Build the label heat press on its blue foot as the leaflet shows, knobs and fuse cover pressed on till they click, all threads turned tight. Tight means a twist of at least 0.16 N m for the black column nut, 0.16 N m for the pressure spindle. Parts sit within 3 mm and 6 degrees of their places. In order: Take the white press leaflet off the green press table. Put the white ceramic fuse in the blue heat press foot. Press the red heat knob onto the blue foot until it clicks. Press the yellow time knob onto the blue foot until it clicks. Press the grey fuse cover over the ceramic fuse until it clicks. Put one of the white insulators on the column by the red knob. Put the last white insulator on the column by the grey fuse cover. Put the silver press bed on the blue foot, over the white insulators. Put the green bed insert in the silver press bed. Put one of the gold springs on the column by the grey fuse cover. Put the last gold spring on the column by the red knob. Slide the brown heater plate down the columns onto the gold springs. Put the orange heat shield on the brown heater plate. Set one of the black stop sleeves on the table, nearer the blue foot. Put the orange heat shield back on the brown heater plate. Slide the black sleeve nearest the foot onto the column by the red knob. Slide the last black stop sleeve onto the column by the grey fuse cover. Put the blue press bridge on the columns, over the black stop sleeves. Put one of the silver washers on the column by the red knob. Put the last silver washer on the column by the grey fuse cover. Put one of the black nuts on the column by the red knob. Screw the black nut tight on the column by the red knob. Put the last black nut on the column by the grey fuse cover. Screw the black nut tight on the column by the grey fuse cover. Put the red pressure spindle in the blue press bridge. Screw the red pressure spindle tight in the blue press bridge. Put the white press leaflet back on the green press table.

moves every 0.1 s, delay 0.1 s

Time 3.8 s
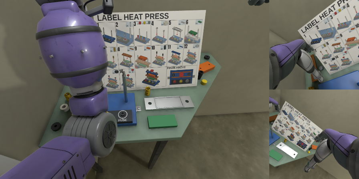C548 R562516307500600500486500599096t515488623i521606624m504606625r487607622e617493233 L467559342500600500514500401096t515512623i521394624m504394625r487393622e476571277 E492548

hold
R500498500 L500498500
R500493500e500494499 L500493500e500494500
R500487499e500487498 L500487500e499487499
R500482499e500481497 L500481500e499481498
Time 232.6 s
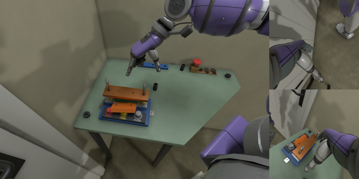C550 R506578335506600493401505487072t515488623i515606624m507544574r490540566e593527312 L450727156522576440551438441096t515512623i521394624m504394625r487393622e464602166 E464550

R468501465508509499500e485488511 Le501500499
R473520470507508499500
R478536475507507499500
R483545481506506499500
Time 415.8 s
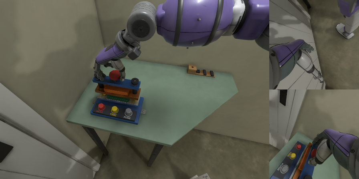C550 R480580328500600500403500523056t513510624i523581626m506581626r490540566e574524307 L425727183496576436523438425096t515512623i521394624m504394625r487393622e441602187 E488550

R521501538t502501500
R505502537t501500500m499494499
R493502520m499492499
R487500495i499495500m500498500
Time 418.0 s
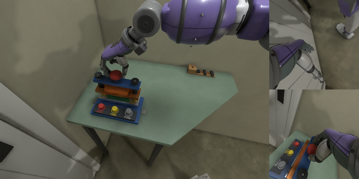C550 R483580334500600500403500523038t515520624i524574625m505574625r490541559e576524306 L425727183496576436523438425096t515512623i521394624m504394625r487393622e441602187 E488550

Rt504538486i498479495m501481494r500501498
Rt503536487i498481495m501482494r500501498
R499501500500501500500t503534489m500483495
R499501500500507500500t502533490i497483496m499484495r500501499
R499500500500514500500t502532490m499485495
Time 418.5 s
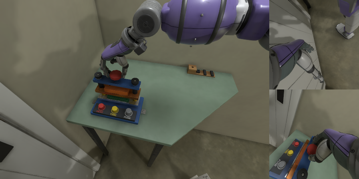C550 R483580334500600500403500525039t516520624i525574625m506574625r490542556e576524306 L425727183496576436523438425096t515512623i521394624m504394625r487393622e441602187 E488550

R500501500500519500500t503531491i498485497
R500501500500520500500t506530491m500486496
R501500501500520500500t508530492i498486497
R500500501500520500500
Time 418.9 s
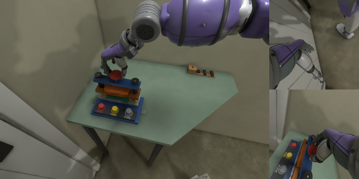C550 R482580334500600500413500549039t510520624i525573625m507574625r490543556e576522306 L425727183496576436523438425096t515512623i521394624m504394625r487393622e441602187 E488550

R500501501500521500500t510529492e496494501
R501501501500520500500t511529492i497487497m498485495
R501500501500513500500t512529492
R501500501500506500500t513530491i497486497
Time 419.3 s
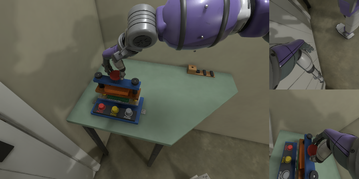C550 R482581334500600500429500570039t509520624i525573625m507574625r490543556e574521307 L425728183496576436523438425096t515512623i521394624m504394625r487393622e441603188 E488550

Rt515531491m499484495
hold
Rt513526493i497488497m500488496
R499501500t504510499i499495499m500496499
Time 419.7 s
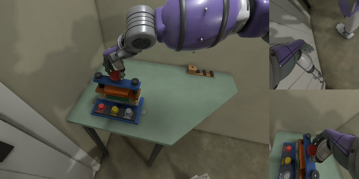C550 R483581334500600500431500572038t511520624i525573626m506573625r490543556e574521307 L425728183496576436523438425096t515512623i521394624m504394625r487393622e441602187 E488550

R499501499t498500500i501500500m500501500
Rt498499500i500501500m500502500
Rt499499499i500502500m500503500
Rt500499500i500502500m500503500
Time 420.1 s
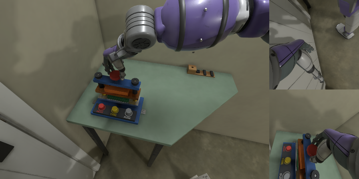C550 R483581334500600500431500573043t509517624i526575625m506575625r490543556e574521307 L425728183496576436523438425096t515512623i521394624m504394625r487393622e441602187 E488550

Rt501495500i500505500m500505500r500499501
Rt504490500i499509500m500510500r500498505
Rt504491500r500499505
Rt504495500i498505500m500504500r500499505
